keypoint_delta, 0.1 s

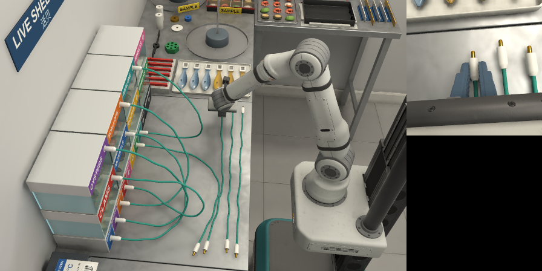R 87 1165 1235, 5 80 60, 100 0 -8, 12. Base. Camera 1181, 1 73 68, 100 -1 0

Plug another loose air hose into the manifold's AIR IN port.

R500483500501500497477500503
